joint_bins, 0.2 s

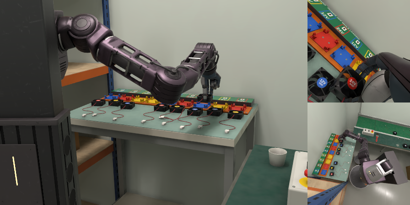R joints -39 51 60 103 65 -71 -4, 287 -559 77, 0 0 -100, 95 -33 0, 45, tips 13 10 105, 20 67 105, 6 67 105, -9 36 47, -18 35 42. Torso joints 625. Base. Camera -962 -442 379, 97 7 -25, 6 -100 -3

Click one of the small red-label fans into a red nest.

123 131 131 120 134 133 122 96 128 128 128 128 128 128 128 128 128 128 128 128 128 128 128 128 128 128 128
